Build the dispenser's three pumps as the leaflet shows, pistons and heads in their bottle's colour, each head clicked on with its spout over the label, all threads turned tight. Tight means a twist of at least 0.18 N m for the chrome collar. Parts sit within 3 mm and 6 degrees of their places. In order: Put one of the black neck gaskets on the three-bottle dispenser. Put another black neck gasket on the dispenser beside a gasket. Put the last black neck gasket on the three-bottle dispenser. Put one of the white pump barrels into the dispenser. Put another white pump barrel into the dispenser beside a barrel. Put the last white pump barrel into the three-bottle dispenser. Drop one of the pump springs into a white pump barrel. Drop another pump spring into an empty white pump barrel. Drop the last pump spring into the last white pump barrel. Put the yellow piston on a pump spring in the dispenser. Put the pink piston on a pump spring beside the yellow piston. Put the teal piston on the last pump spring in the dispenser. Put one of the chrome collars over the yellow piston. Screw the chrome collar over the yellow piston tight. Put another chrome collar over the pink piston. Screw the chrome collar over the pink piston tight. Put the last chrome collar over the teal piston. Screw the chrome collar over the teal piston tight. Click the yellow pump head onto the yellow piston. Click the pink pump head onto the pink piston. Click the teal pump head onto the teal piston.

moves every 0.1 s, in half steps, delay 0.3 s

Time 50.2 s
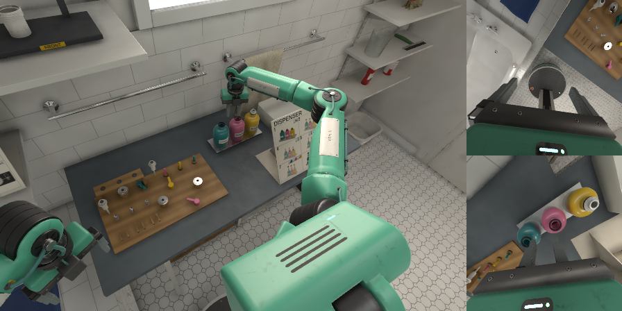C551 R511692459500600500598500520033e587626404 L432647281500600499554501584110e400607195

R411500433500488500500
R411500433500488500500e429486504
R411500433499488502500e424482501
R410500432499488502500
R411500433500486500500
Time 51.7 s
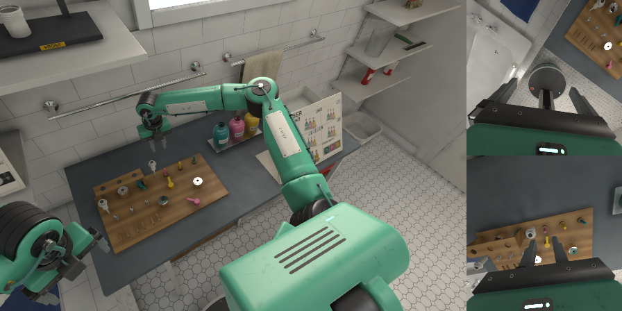C551 R438696407500600499585500553033e530620401 L432647281500600499554501584110e400607195

R503510499
hold
hold
R501508498e489502496
R504520497
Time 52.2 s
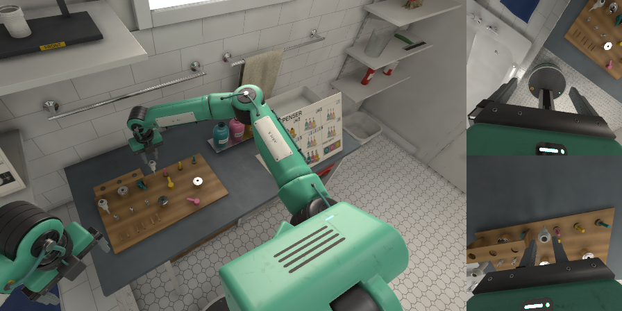C551 R432706402499600499583501555033e523625399 L432647281500600499554501584110e400607195

R504524497
R503522499
R503512499
hold
hold
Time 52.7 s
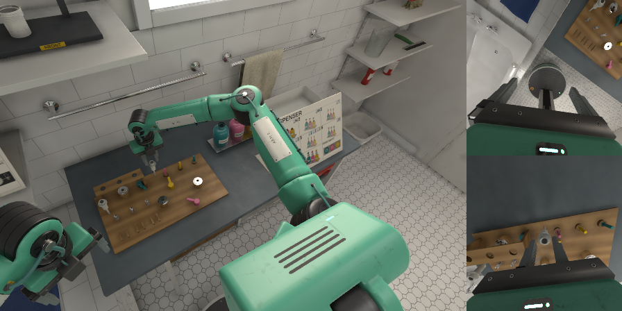C551 R432710402499600500583501555033e522626399 L432647281500600499554501584110e400607195

R501496498500500500479
hold
hold
hold
hold
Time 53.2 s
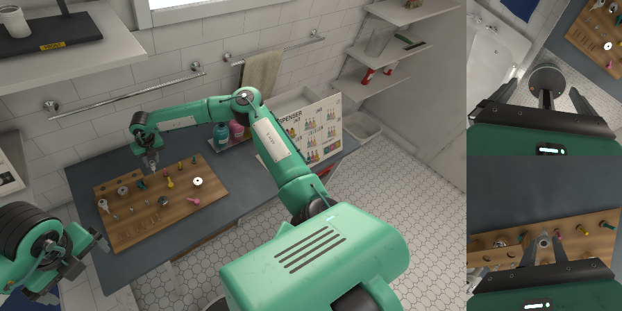C551 R432712402499600499583501555031e522627399 L432647281500600499554501584110e400607195

R501498498500500500493
R501498498500500500504
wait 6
R503500499
hold
hold
R504470500
R512442507
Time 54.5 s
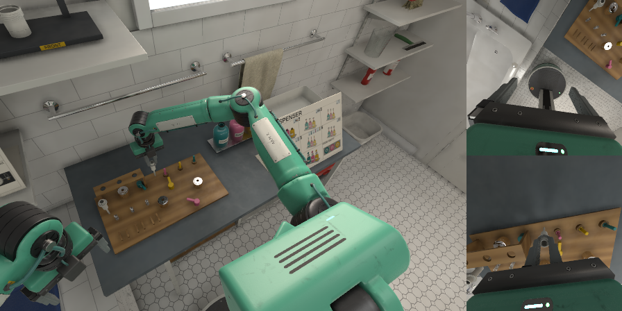C551 R432712402500600499583501555018e522627399 L432647281500600499554501584110e400607195

R531424522500502500500
R554426534500504500500
R571442549500506500500e566474518
R581458556500508500500e573480517
R583466560500508500500
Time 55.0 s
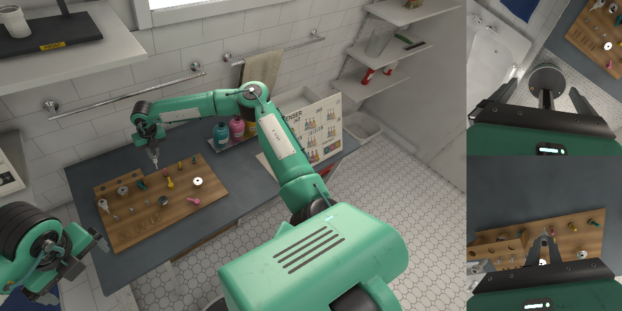C551 R437700405499600500584501554018e527623400 L432647281500600499554501584110e400607195

R583466560500506500500
R584466558499506497500
R584466558499508497500
R584466558500508500500
R584466558500508500500e564496501
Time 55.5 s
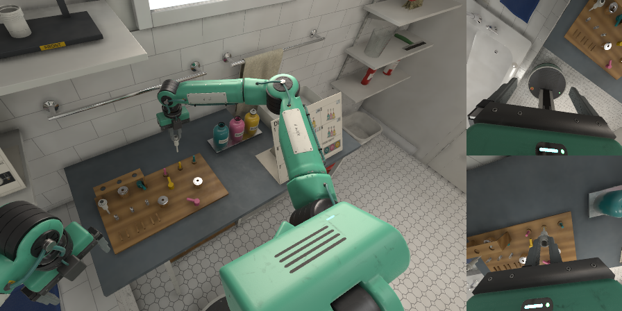C551 R458689421499600500587501549018e548618405 L432647281500600499554501584110e400607195

R584466558501508498500
R582466559501506498500
R582466559500506500500
R584464558500508500500
R584466558501508498500
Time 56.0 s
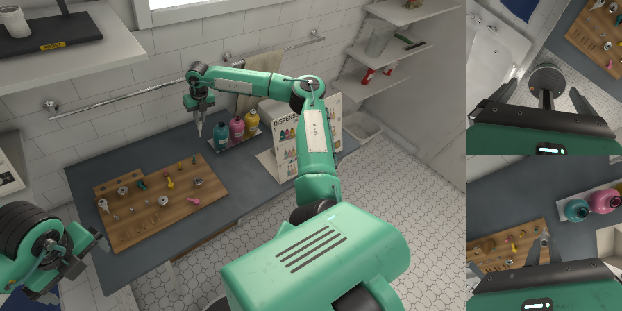C551 R481681438500600499590501543018e567618406 L432647281500600499554501584110e400607195

R583466557501508498500e535502494
R583466557501508498500e534498492
R583468557500506500500
R581484556500506500500
R573506550501506498500
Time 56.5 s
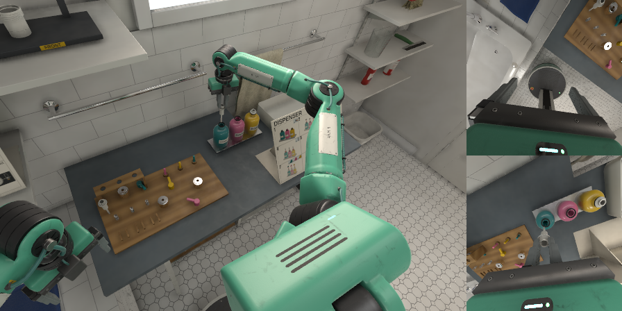C551 R503672454499600499593501536018e581620405 L432647281500600499554501584110e400607195

R547530531
R519542511503502499500
R504530500
hold
hold
